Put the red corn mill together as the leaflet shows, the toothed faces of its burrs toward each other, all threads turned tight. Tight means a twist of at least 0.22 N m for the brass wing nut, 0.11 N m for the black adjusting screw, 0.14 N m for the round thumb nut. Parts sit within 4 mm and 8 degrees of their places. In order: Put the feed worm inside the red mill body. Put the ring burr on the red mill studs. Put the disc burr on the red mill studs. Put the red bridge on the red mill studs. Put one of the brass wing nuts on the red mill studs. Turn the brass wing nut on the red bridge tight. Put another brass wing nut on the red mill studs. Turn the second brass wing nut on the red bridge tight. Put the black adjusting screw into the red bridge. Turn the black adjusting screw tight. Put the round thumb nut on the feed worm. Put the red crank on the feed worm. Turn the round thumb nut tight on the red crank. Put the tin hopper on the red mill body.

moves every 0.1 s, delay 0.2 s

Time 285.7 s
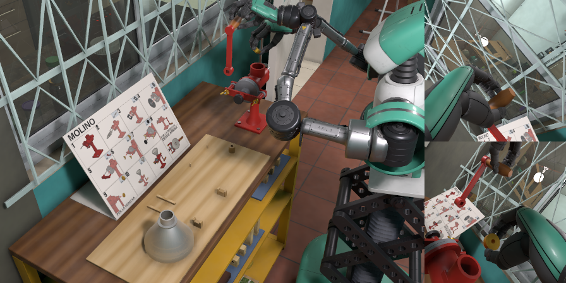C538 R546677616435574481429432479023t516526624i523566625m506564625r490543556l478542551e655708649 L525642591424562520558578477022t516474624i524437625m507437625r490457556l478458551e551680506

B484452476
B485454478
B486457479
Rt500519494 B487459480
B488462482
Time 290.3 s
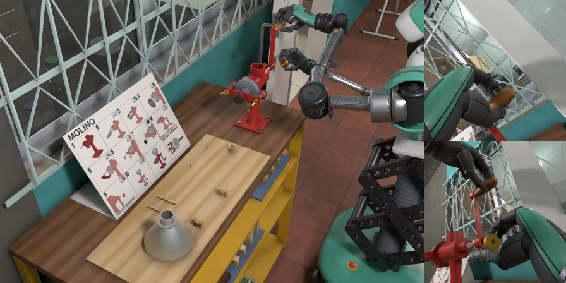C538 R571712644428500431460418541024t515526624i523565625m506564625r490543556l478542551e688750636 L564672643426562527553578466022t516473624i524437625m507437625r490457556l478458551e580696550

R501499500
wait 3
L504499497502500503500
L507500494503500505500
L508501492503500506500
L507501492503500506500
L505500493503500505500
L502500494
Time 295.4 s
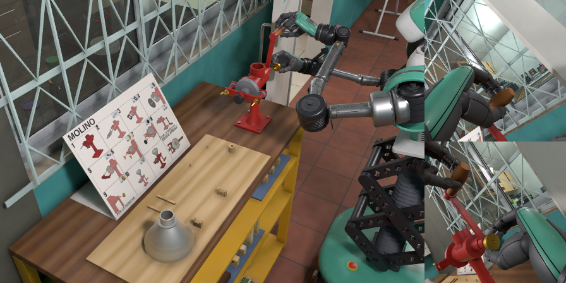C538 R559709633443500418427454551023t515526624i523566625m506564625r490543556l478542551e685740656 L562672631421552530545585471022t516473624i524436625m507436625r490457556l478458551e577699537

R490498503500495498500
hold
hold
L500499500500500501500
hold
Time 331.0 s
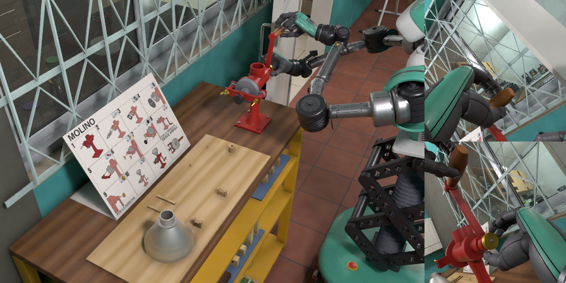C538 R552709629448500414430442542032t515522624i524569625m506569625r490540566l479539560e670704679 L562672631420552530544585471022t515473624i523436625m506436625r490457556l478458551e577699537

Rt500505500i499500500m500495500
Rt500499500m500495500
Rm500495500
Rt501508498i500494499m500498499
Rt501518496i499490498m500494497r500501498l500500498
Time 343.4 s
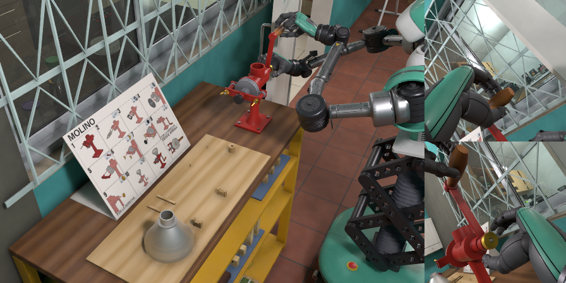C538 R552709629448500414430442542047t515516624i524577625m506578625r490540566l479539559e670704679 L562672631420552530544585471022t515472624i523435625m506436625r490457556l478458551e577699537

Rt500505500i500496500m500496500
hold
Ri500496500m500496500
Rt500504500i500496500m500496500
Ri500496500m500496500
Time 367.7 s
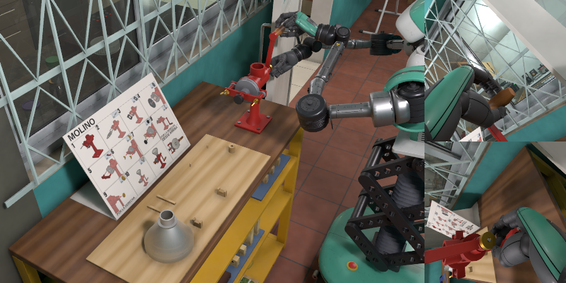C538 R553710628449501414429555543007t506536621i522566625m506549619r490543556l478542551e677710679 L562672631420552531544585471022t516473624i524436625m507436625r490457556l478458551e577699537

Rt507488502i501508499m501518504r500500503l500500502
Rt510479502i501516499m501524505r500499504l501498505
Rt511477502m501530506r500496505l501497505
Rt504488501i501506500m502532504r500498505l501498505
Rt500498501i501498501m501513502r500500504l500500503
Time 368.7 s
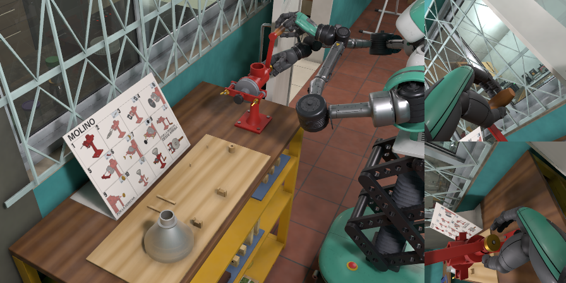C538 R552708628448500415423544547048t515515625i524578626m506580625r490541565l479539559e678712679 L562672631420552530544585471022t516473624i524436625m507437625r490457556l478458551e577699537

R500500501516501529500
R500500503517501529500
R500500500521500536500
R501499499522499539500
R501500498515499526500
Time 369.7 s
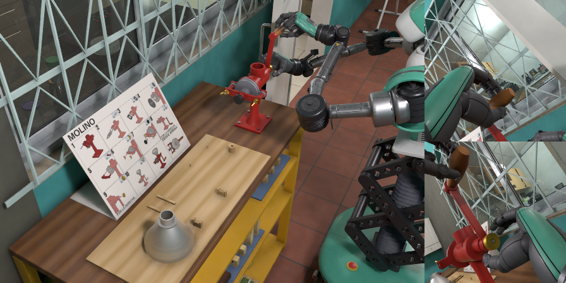C538 R552708628448500415429445544046t515517624i524578626m506577625r490541566l479539559e672707679 L562672631420552530544585471022t516473624i524437625m507437625r490457556l478458551e577699537

Ri500494500m500495500
Rt500504500i500494500m500495500
Rt500504500i500494500m500495500
Rt500504500i500494500m500495500
Rt500504500i500494500m500495500
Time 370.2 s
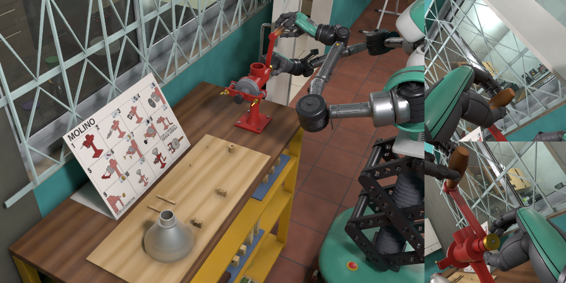C538 R552708629448500415428446544034t515522624i524570626m506571625r490541566l479539559e672707679 L562672631420552530544585471022t516473624i524437625m507437625r490457556l478458551e577699537

Rt500504500i500499499m500495500
Rt500500499i500499499m500495500
Rt501509498i499492498m500496498
Rt502523493i498485496m500490495r500500497l500500498
Rt503531490i498482495m500487494l501500497
Lt501470489
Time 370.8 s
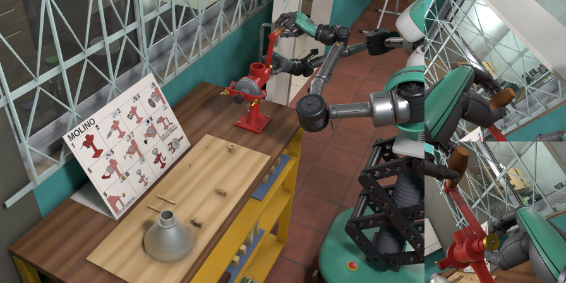C538 R552708629448500415428446544024t515526624i524565626m506565625r490541565l479539559e672707679 L562672631420552530544585471022t516473624i524437625m507437625r490457556l478458551e577699537

R501498499m499488495r500500497l501501498
R501497499l500500498
Rt503532487i496481493m499486493r500500497l500500498
R501497499499500498500t505536484i496479492m500484492r500500497l500500498
R500498500493500488500t506539482i495478492m500482492l500501498
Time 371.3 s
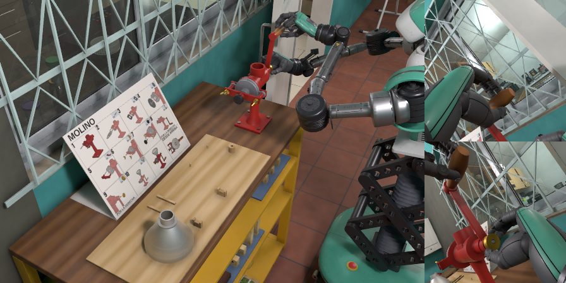C538 R552708628448500415428446544023t514527624i525565626m506565625r490540561l479540555e673707679 L562672631420552530544585471022t515473624i524436625m507437625r490457556l478458551e577699537

R501498500488500480500r500501497l500501498
R501498499490500484500l500501498
Rt509539482i497478491
Rm499481491r499501499l500501499
hold
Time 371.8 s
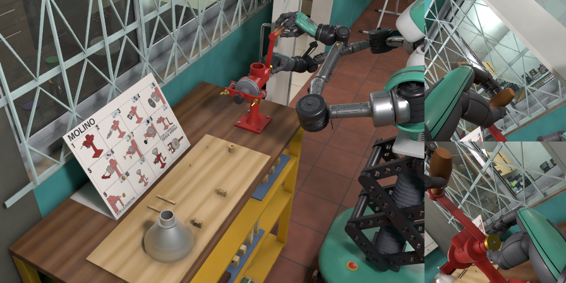C538 R553707628448499415419467549022t511527624i523564626m507565625r491541557l478541552e676706680 L562672631420552530544585471022t515473624i524436625m507436625r490457556l478458551e577699537

hold
R500499500496500492500t511540481m498481491r500501499
R500498500491500485500
R500498500493500487500
R501499500497500494500t514540481i496480492
hold
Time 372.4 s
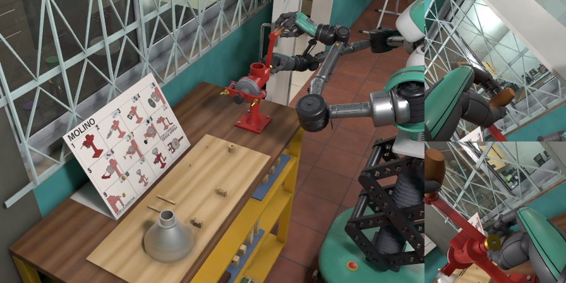C538 R552707628448499415416481551021t509527624i524563625m507565625r490543556l478542551e677706681 L562672631420552530544585471022t516473624i524436625m507437625r490457556l478458551e577699537

R500500500t517540481
hold
hold
hold
hold
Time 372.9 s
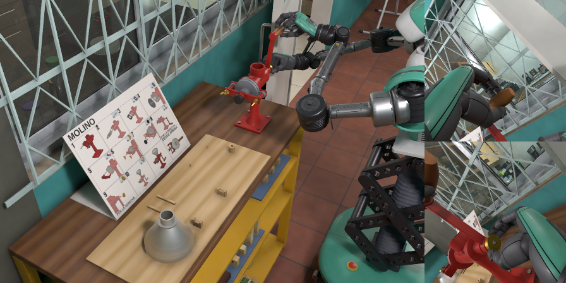C538 R552707628448500415416484551022t511527624i524563625m507565625r490543556l478542551e677706681 L562672631420552530544585471022t516473624i524436625m507436625r490457556l478458551e577699537

hold
Rt515541481i497479492
hold
hold
Lt502470489
hold
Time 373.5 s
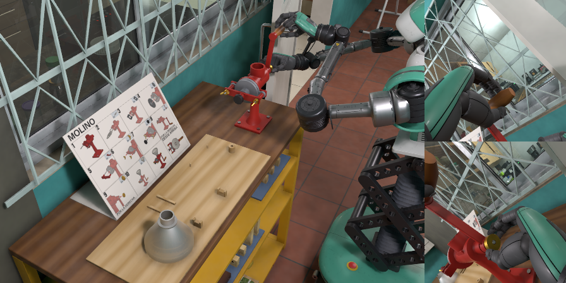C538 R552707628448500415416483551022t514527624i526563625m507565625r490543556l478542551e677706681 L562672631420552530544585471022t516473624i524436625m507436625r490457556l478458551e577699537

hold
R500498500496500494500t514541480
R500498500493500489500
R500498500494500491500
hold
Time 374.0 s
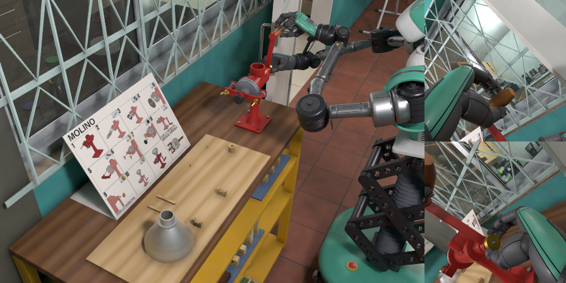C538 R552707628448500414415494552022t514527624i526562625m507565625r490543556l478542551e678706681 L562672631420552530544585471022t516473624i524436625m507436625r490457556l478458551e577699537

R500499500499500498500
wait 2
Rt512532488i496485494m499485493
Rt505512497i498495498m499495498
Rt500499500i500501500m500501500
Rt501499500m500501500
Rt502499500i500502500m500501500
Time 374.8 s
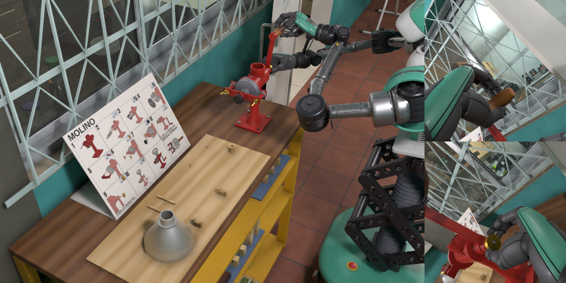C538 R552707628448499415415496552024t512525624i526563625m506566625r490543556l478542551e678707681 L562672631420552530544585471022t516473624i524436625m507436625r490457556l478458551e577699537

Rt502499500i500503500m500502500
Rt501496500i500507500m500505500r500499501l500499501
Rt501491500i499512500m500512500r500497503l500500503
Rt501492500i499511500r500498506l501498505
Rt501495500i498507500m500505500r500499504l500499503
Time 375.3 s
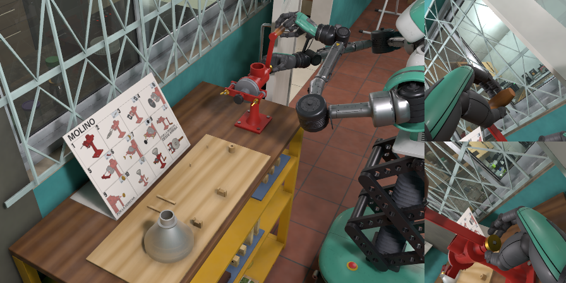C538 R552707629448499415415496552036t514520624i526570625m506572625r490541557l478541552e678707681 L562672631420552530544585471022t516473624i524436625m507436625r490457556l478458551e577699537

Rt501499500r500500503l501497504
Rr500500502
Rt500501500r500500502l501499503
Rt500501500r500500502
Rr500500502
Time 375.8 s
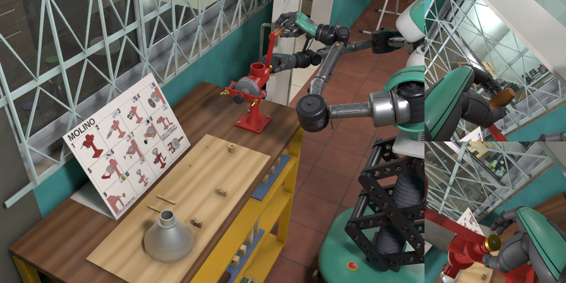C538 R552707628448500414415496552047t515516624i524577625m506578625r490540563l479538558e678707681 L562672631420552530544585471022t516473624i524436625m507436625r490457556l478458551e577699537

Rr500500502l500501501
Rr500500502
R501499501 L500500500t502477493i498512496m499510496
R508499507 Lt501492498i499504499m499503499
R516500513 Lt500501500i500499500m500499500
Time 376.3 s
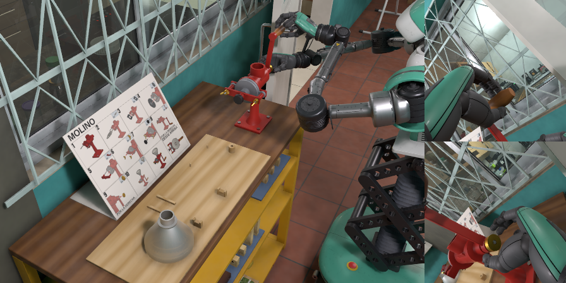C538 R552707629448500414415496552046t515516624i524577625m506578625r490540566l479539559e678707681 L562672631420552530544585471022t516473624i524436625m507436625r490457556l478458551e577699537

R527500511501501501500 Lt500501500i500499500
R535499503502502503500 Lt500501500i500499500m501499500
R537499498502502503500
R534498499502503503500
R531498499502503504500
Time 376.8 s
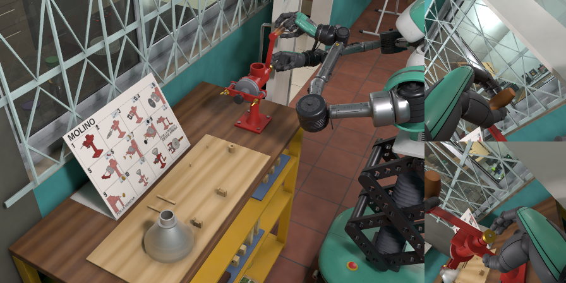C538 R566707632446500416416493554046t515516624i524577625m506578625r490540566l479539560e693714681 L562672631420552530544585471026t516476625i524434626m507434625r490457556l478458551e577700537

R535499501502503504500 L503500497499501497500
R542498505502503505500 L509502494496504493500
R547499511503504505500 L514505490494506489500
R547498517503504505500 L517509488492508487500
R544498522503504505500 L519513487490508487500
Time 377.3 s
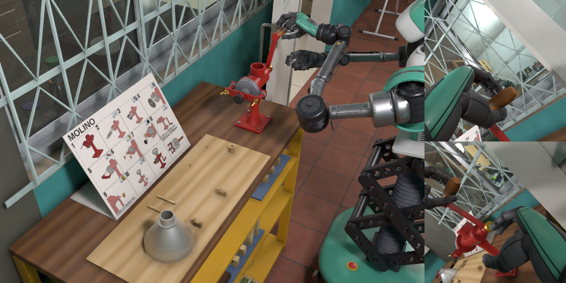C538 R588707636440501420421484559046t515516624i524577625m506578625r490540566l479539560e715721676 L566674629428562532551578463026t516476625i524434626m507434625r490457556l478458551e577700536

R541497527503504505500 L519517488489509487500t500499500r500501501l500501501
R538497531503504505500 L520520488489509486500t499498500m499499500r500501502e500504494
R536496534503504505500 L521524487489509486500
R533495537503504505500e498404509 L522527487489508487500i500499500r500500502l501500501
R530494539503504505500e490415502 L520531488489508487500l501500501
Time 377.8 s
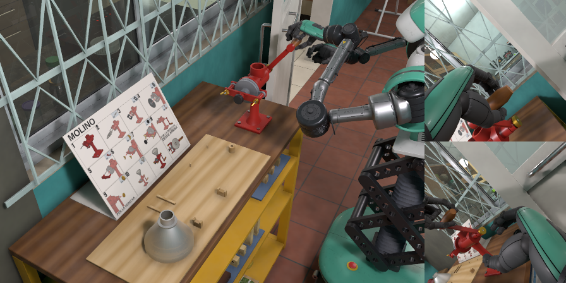C538 R606706648435501424427475563046t515516624i524577625m506578625r490540566l479539560e732688683 L576684623447580528558558443026t516475625i524434626m507434625r490458557l478459552e577703532

R528493540503504505500e492441495 L518535490489507489500
R525495538502504504500 L516539491490506490500l500500501
R521496532502504504500 L512542494491505492500t500499499
R516497525501503503500 L507543496493504494500
R510498516501502502500 L503544498496502497500
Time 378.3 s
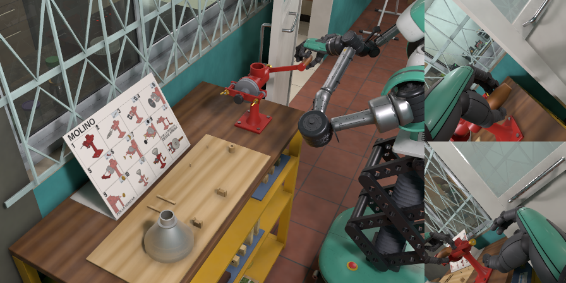C538 R620703667430500429433466566046t515516624i524577625m506578625r490540566l479539560e729659681 L586705617467593517559534427026t515475624i524433626m506434625r490458559l478459553e579710527

R504499508 L499545500
L494544503500499500500
L489543506502497502500t500498500e508513484
L484541509505496504500e508512487
L480539511507494506500e509513490
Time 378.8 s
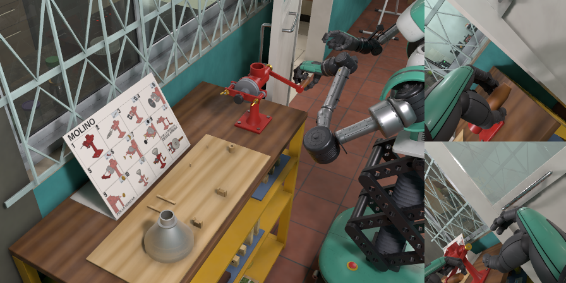C538 R621703670429500430434465567046t515516624i524577625m506578625r490540566l479539560e729657681 L584725618468593515560533427027t516475624i524433626m506434625r490458559l478459553e584719518

R500499500 L477534513508493508500
L474530515509491510500
L472526516510491512500t499498500i499503500m500501500r500502507l501502507
L471522517511491513500t500494499i499505499m500503499r500501506l501502506
L472516516510491512500t499499500i499501499m501500500r500501506l501501505e507510513
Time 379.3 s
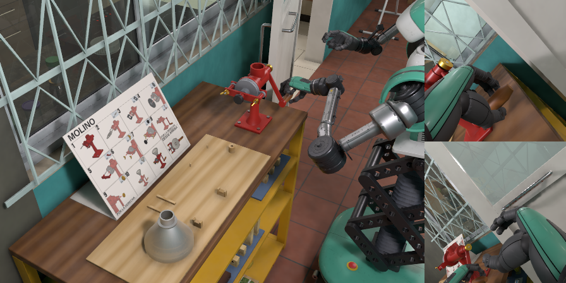C538 R621703670429500430434465567046t515516624i524577625m506578625r490540566l479539560e729657680 L571742625452585523563551442025t516474624i524433626m506434625r490459560l478460554e589726517

L475511514509492511500i500499500m500499500e505507516
L478506513508493510500l500500501e504505516
L481504511506493509500
L484502509505494508500
L486501508505495508500
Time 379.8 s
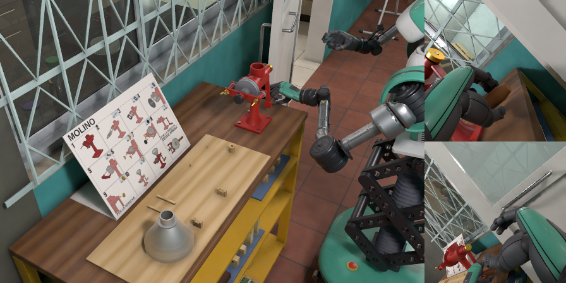C538 R621703670429500430434465567046t515516624i524577625m506578625r490540566l479539560e729657680 L558747633434570527558570459024t515473624i524434626m506434625r490460566l479461560e592730524

L490501506504497506500
L495500503
hold
hold
hold
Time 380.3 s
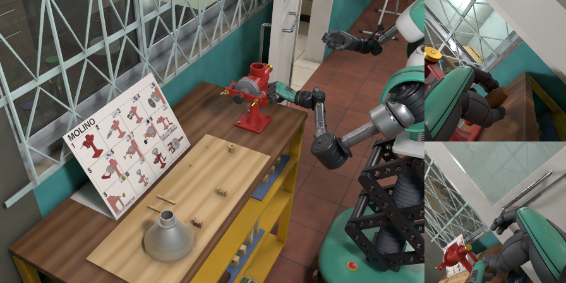C538 R621703670429500430434465567046t515516624i524577625m506578625r490540566l479539560e729657680 L554747635427563527554577466024t515473624i524434626m506434625r490460566l478461560e593731528

Lt500507500i500494500m500494500
Lt501513500i500489500m500489500
hold
Lt500506500
Lt500501500
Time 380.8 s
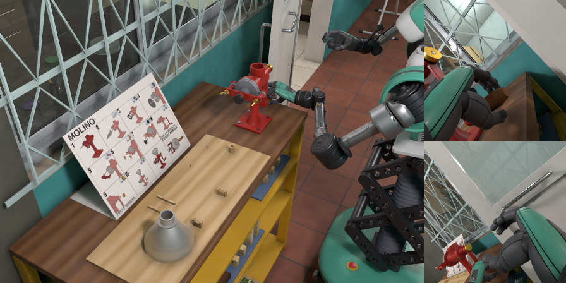C538 R621703670429500430434465567046t515516624i524577625m506578625r490540566l479539560e729657680 L554747635427563527554577466045t515484624i524424626m506423625r490460566l478461560e593731528

hold
L506495498
L514487495
L522480492
L526478491e499499496
L524480488502498499500
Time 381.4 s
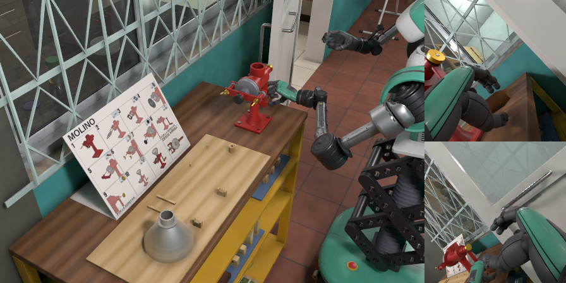C538 R621703670429500430434465567046t515516624i524577625m506578625r490540566l479539560e729657680 L559743634428564527554577466046t515484624i524423626m506423625r490460566l478461560e594731527

L518485485506496497500
L512491481510493495500
L507496478513491494500
L502501476514490493500
L499504475515490493500
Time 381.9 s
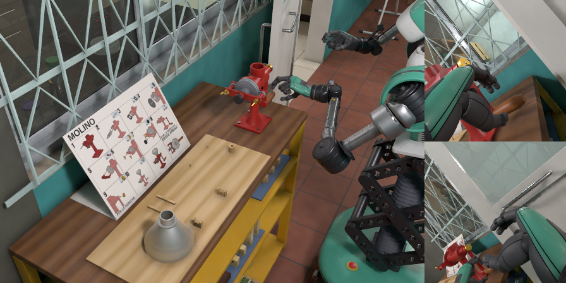C538 R621703670429500430434465567046t515516624i524577625m506578625r490540566l479539560e729657680 L567736626429565528560576477046t515484624i524423626m506423625r490460566l478461560e596734523

L497505475516490493500e508507486
L496505476516489493500e508506487
L496505477516489492500e509506489
L496505477516489492500e510506489
L496505477515489493500
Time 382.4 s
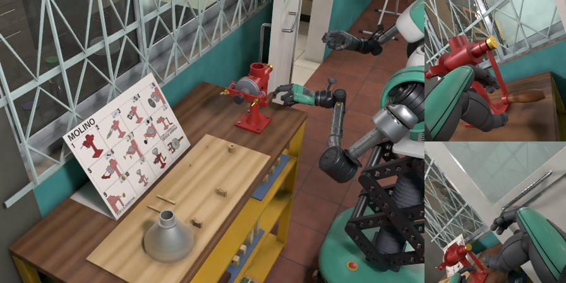C538 R621703670429500430434465567046t515516624i524577625m506578625r490540566l479539560e729657680 L566738614432565534571569509046t515484624i524423626m506423625r490460566l478461560e600737516

L495505477515489493500
L494505478515489493500
L494505478516489493500
L494504478516489493500
L494504477515489493500
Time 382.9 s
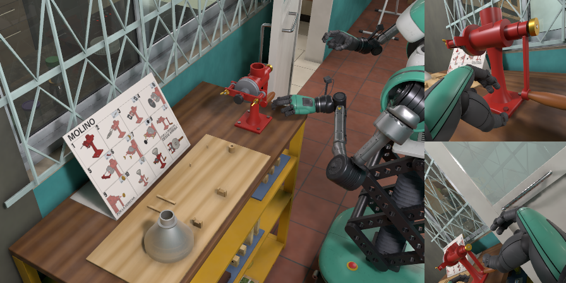C538 R621703670429500430434465567046t515516624i524577625m506578625r490540566l479539560e729657680 L563741603434564539575553540046t515484624i524423626m506423625r490460566l478461560e606740510

L493504477515489493500e508503490
L493503477515489493500e507502490
L492503476515488493500e508502490
L492502476515488493500
L491501475515488493500
